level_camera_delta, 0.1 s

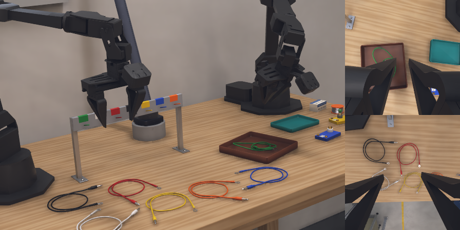R -141 364 1207, -2 100 6, 81 -1 58, 66. L 239 421 1501, -26 89 37, 78 -3 62, 22. Camera 1400, -2 29 96, 100 6 0

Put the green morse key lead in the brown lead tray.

done
